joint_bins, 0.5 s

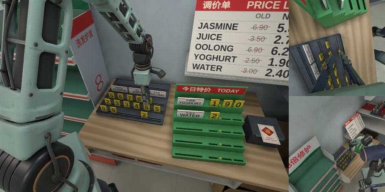R joints -34 29 -3 111 0 39 -103, 425 233 141, 3 -2 -100, -71 -70 -1, 26. Torso joints 436. Base. Camera 155 -230 658, 36 64 -68, 85 -53 -5

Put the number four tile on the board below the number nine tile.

109 158 136 107 131 120 156 48 128 128 128 128
